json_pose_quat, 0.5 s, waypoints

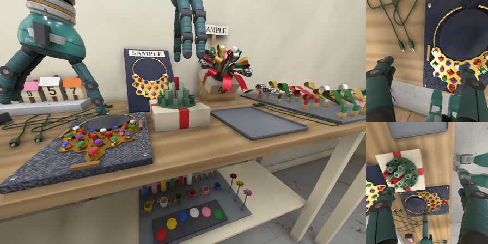R 494 -115 1039, 0 1 -100, -100 5 0, 126, tips 0 -75 145, 12 74 146, -12 74 147. L 521 150 945, 0 25 -97, 2 -97 -25, 126, tips 0 75 145, 12 -74 147, -12 -74 147. Base. Head -16 23. Camera 193 -26 1009, 89 -26 -38, -28 -96 0
{"right": {"position": [0.494, -0.115, 1.039], "rotation": [0.004, -0.689, 0.724, 0.000], "gripper": 0.126, "thumb": [0.000, -0.075, 0.145], "index": [0.012, 0.074, 0.146], "middle": [-0.012, 0.074, 0.147]}, "left": {"position": [0.521, 0.150, 0.945], "rotation": [0.124, -0.992, -0.011, 0.000], "gripper": 0.126, "thumb": [0.000, 0.075, 0.145], "index": [0.012, -0.074, 0.147], "middle": [-0.012, -0.074, 0.147]}, "base": [0.000, 0.000, 0.000], "head": [-0.281, 0.393]}

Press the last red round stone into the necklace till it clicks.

{"right": {"position": [0.494, -0.114, 1.039], "middle": [-0.012, 0.074, 0.146]}, "left": {"position": [0.504, 0.198, 1.009], "rotation": [0.079, -0.997, -0.012, -0.004]}}
